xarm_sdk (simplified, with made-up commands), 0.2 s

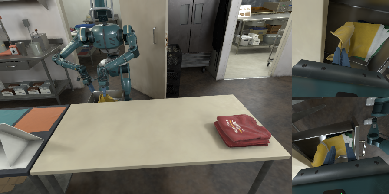R 398 -132 804, 11 28 -95, -99 0 -12, 31. L 525 6 824, 24 -3 -97, -97 0 -24, 3. Base. Camera 1708 356 1524, -85 0 -53, 2 100 -5
right.set_servo_cartesian([398.0, -132.2, 803.8, -173.0, 16.0, -88.2])
right.set_gripper_position(241)
left.set_servo_cartesian([524.6, 6.1, 824.1, -166.2, -1.8, -90.5])
left.set_gripper_position(26)
base.move(0.0, 0.0, 0.0)

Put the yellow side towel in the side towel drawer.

left.set_servo_cartesian([522.5, 5.9, 823.0, -165.7, -1.8, -90.5])
left.set_gripper_position(35)
